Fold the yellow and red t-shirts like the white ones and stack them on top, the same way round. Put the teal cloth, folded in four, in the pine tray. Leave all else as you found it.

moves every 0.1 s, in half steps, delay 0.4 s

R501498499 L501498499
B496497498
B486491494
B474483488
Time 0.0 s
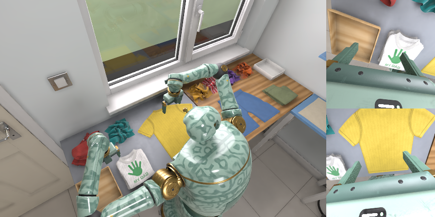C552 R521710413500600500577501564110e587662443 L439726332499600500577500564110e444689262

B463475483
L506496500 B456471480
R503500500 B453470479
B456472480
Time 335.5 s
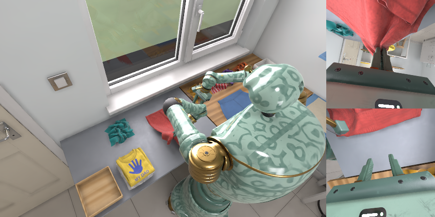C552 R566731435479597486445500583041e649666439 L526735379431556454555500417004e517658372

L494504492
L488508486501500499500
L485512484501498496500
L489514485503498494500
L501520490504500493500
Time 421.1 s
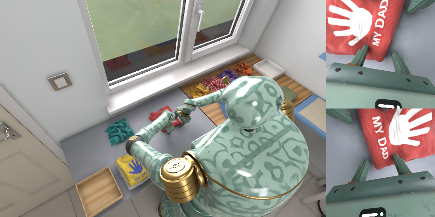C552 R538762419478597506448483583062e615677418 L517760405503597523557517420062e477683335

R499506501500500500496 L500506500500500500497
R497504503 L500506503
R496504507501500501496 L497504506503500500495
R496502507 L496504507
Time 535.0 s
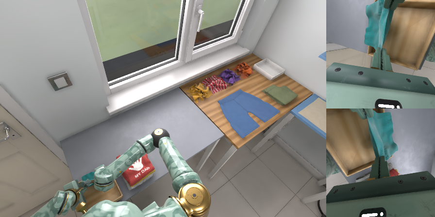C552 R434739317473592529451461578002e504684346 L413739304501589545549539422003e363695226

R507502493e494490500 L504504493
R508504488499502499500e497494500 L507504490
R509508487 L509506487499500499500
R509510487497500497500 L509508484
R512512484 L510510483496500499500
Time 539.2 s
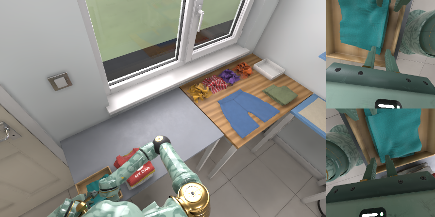C552 R445754300488599507450488586024e506695343 L424753286515596522550512414025e365701222

R493422507 L493422510
R491422513499500499510 L491422516499500501509
R491432513 L491432516
R493448510500500500510 L492446512500500500510
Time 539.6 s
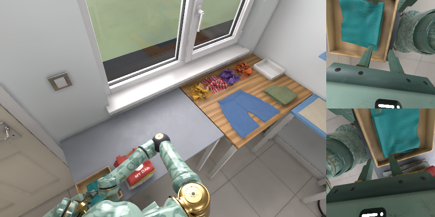C552 R446745298489599504450491586040e505691344 L426744284517597519551508414041e363697224

R497466503 L495466506
R500478500 L497480503
L500490500
R500496500
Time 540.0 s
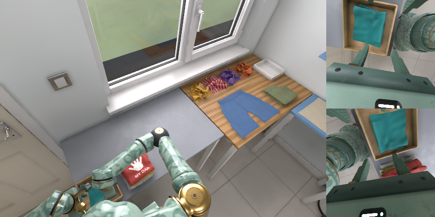C552 R445729300490600502450493587060e503681346 L424728287517597518551507414060e361689229

hold
hold
R508496510500498500497 L503498506499500501500
R512494522501498499494 L506496514499500501495
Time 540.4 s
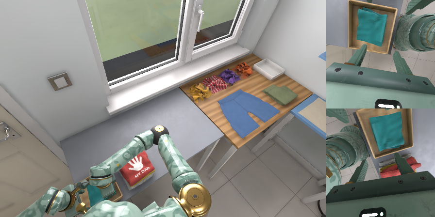C552 R444724301490599502450493587070e503678347 L423723287517597518550507414070e361686230

R519492533500498497500 L511496521497498503500
R523490540500498497495 L512496522497496503496
R529488548 L514496526497496503500
R532488554500496500494 L514496529496498504494
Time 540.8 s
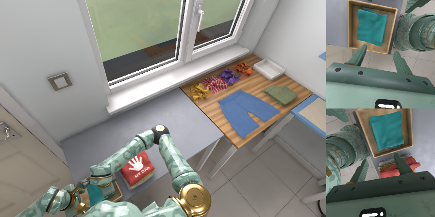C552 R445723302490600502450493586064e504678347 L423723288517597518551507414068e361686231

R535490559501494499500 L514496535497498506500
R539492565500496497494 L515496538497496506495
R544492567501496496500 L516498539495496506500
R547492570501496496493 L516498539495496506493
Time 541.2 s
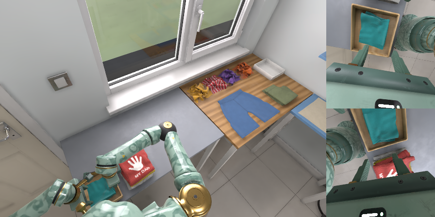C552 R450721311492600502449494586053e511676350 L426722293515598516552506415055e363685238

R550496570500496497500 L516498539496496507500
R552498571500496497495 L516498542497496506495
R554500571 L516500542497496506500
R557502571503498497496 L515502540496498504495
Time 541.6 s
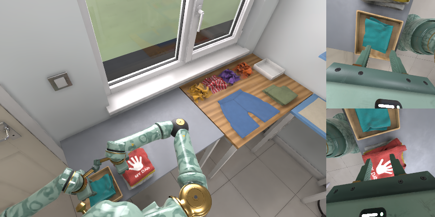C552 R458720325493600502445494583040e525673353 L429722302510599512554505416043e368683248

R559504569501500496500 L513506539496498504500
R559506569501500496496 L513512539497498506496
R556510567501500496500 L512518538497500506500
R552514558501500496497 L510520536496500504496
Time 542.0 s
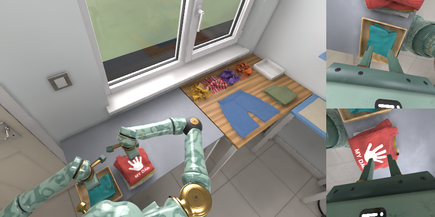C552 R468720341495600502443495582031e540670354 L432722310506599510556505417033e374680257

R548516551 L510520533496500504500
R545520543 L509520532497500506497
R539528535 L507520528499500504500
R531534528501502499496 L507520522
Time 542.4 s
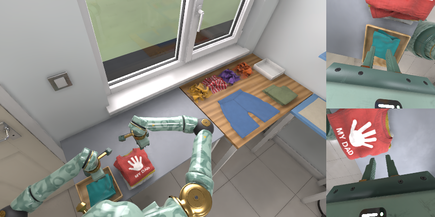C552 R480722355497600502443497582024e552669352 L434725319502600506556504417025e380679264

R522534523 L505516518499500501500
R518528516 L504512514
R510516509 L502506507
hold
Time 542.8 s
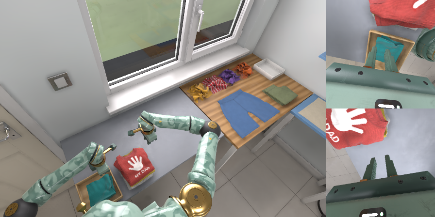C552 R489727364498600502443497582020e560670349 L436730325499600503557503418022e386679269

hold
hold
hold
hold
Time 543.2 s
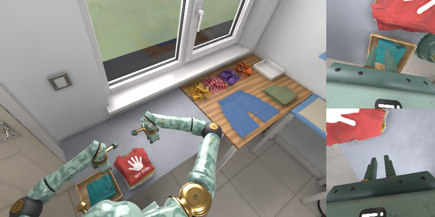C552 R492732367499600503443497582020e562672348 L436732328499600503556503417022e389680271

hold
R500498497
L500498500499500501500
hold
R500498500
hold
R499500499 L501502499500500500497
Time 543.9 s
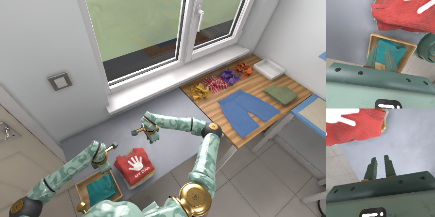C552 R492732367499600503443497582020e562672348 L436732328499600503556503418022e389680271

R499504499 L501504499
R500508500 L503508500
R501510499 L503512500
R501512499500500503497 L504514501503500500500
R499514499 L504516501
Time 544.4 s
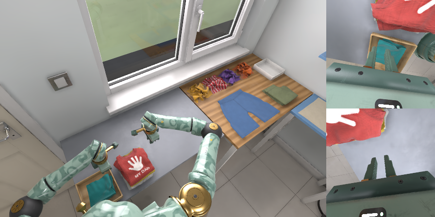C552 R491732367499600503443497582020e562672348 L436732328498600502556503418019e390680272

R499516499500500500496 L504518501500500500497
R499516499 L504520501500500500500
R499518499e496500502 L503520503
R497520497 L504522501
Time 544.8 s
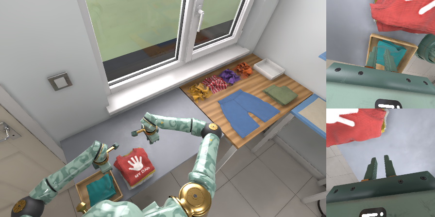C552 R492734367498600503443497582019e562673348 L437735328498600503556503418019e390682271

R496522496 L506528503
R496526496 L507532504
R496528496 L507530504
R493522496 L509526502
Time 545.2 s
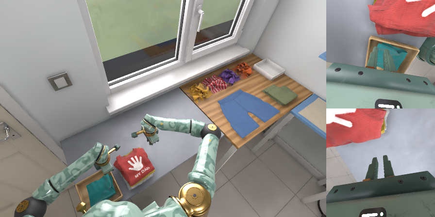C552 R491738367498600503443497582015e562674348 L437739329498600503557503418016e391684271

R490516493 L509520505
R488508489 L512512508
R485502489 L517504510
R484500488 L520500510
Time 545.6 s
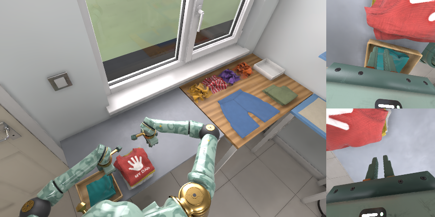C552 R490743366498600503443497582015e560676348 L439745329498600503557503418016e394688272

R481500485 L522500512e519488515
R478498483 L520500513e519484515
R478496485 L518498513e519488512
R483496490 L515496511501500501497
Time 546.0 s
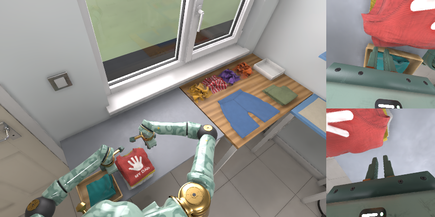C552 R488746365498600503443497582015e558678349 L441748331498600503557503418016e397689273

L507496504501500501496
R504496501 L496494496
R513492506 L487492491
R516490509 L485488487
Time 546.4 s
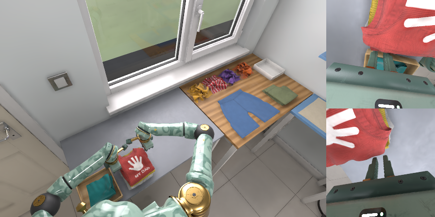C552 R483745362498600503443497582015e555678350 L445748334498600503557503418016e401687276

R519484509 L484482485
R520476510 L481472485
R519468509 L484464485499500499503
R517466508 L485462487
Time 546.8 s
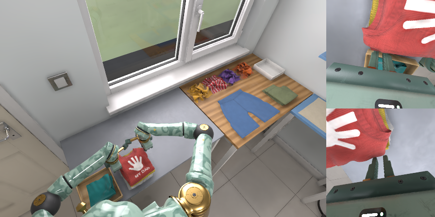C552 R484745362498600503443497582015e555678350 L445747334498600503557504418012e400686276

R516468506 L487464488
R513472504500500500500 L488468489
R510474501 L492472490
R510476501 L494472492
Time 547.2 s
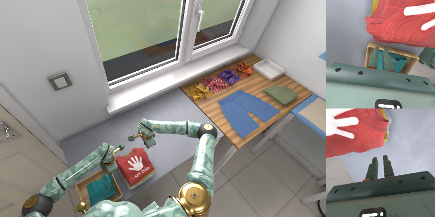C552 R487740364498600503443497582015e559675349 L442742331498600503557504418012e395684274

R510480501 L495476493
R507480501 L497478494
R506482500 L497480494
R504484498 L497482494
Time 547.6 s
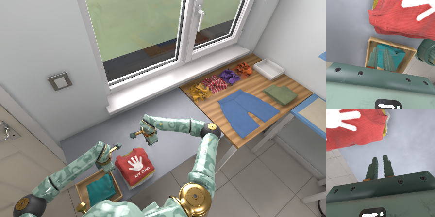C552 R490734365498600503443496582015e561673348 L439735329498600503557504418015e392680273

R504486498 L498484496
R503488500 L500486497
R501492499
L499496499
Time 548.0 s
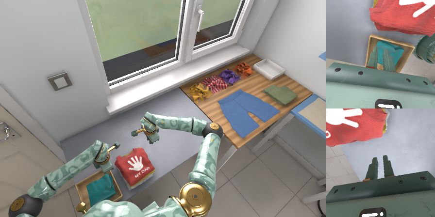C552 R492730366498600503443496582015e563671348 L438731328498600503556504418015e390677272

hold
hold
hold
R504490493500500500512 L504490493500500500512
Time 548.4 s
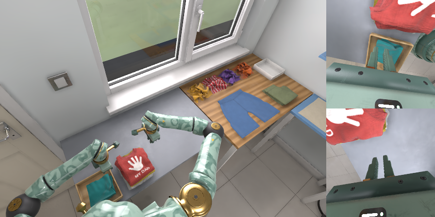C552 R492728366498600503443496582015e563670348 L438728327498600503557504418015e389675272

R505480486500500500534 L504480487500500500535
R506470478 L503470479
R507464474500500500526 L504464474500500500528
R507458471 L504458471
R508456470500500500523 L504456471500500500523
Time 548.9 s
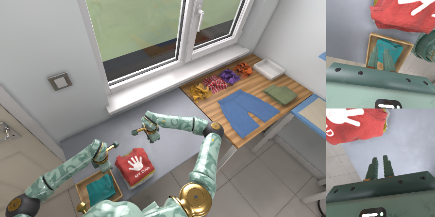C552 R492727365498600503443497582019e564670348 L438728327498600503557503418016e389675272

R508458470 L504456471
R509460473500500500512 L503460473500500500512
R507468477 L502468477
R505476483 L502476483
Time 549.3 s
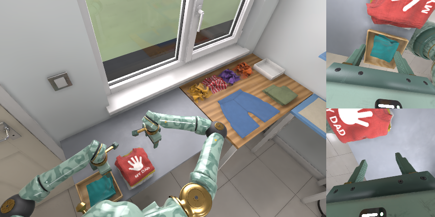C552 R494720360498600503444496582074e566667347 L439720322498600503556504418075e387671271

R502486491 L502486491
hold
hold
hold
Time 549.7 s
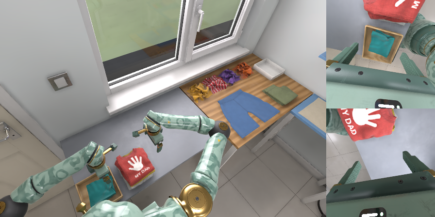C552 R495712355497600503444496582109e568664346 L440712317498600504556504418110e384666269

B499500500
B492500500
B478500500
B463500500
B451500499
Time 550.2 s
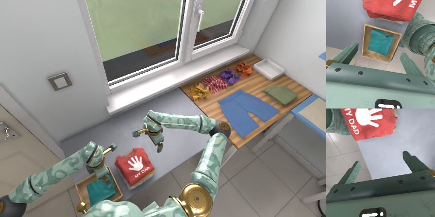C552 R496711354498600503444496582109e568664346 L440711316498600503556504418110e384665269

L504496493 B444500499
B440500500
B443500500
B450500500
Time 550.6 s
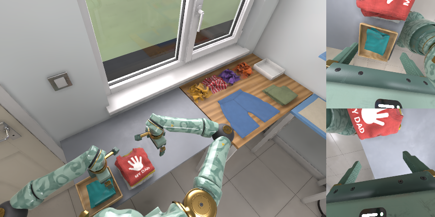C552 R500711348498600503444497582109e573664339 L444711309498600503556503418110e389665262

B461500499
B475500500
hold
hold
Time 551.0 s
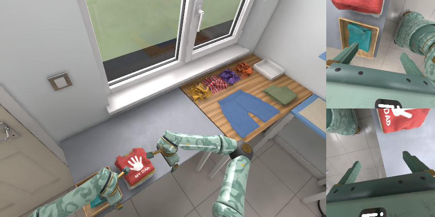C552 R514711327497600503444496583109e587664319 L458710289498600504556504417110e402665243

hold
hold
hold
hold
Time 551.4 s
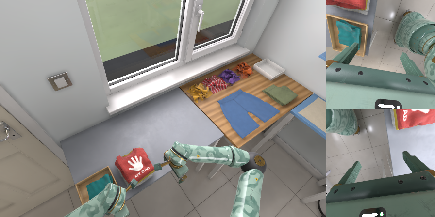C552 R520710318497600503444496583109e593664310 L465710279498600504556504417110e408665234

hold
hold
hold
hold
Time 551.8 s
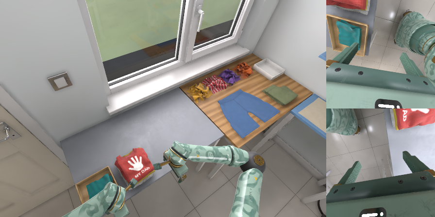C552 R520710318497600503444496583109e593664310 L465710280498600504556504417110e408665234

hold
hold
hold
hold
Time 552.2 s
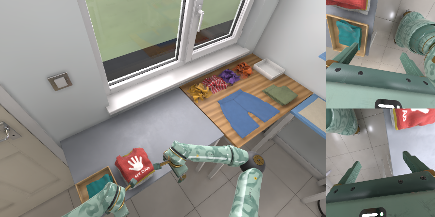C552 R520711318498600503444496583109e593664310 L464711280498600503556504417110e408665234

hold
hold
hold
hold
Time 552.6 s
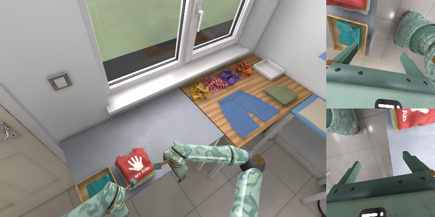C552 R520711318498600503444496583109e593664310 L464711280498600503556504417110e408665234

hold
hold
hold
hold
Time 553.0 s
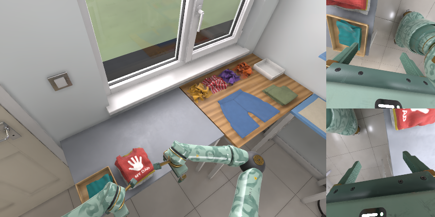C552 R520711318498600503444496583109e593664310 L464711280498600503556504417110e408665234

done
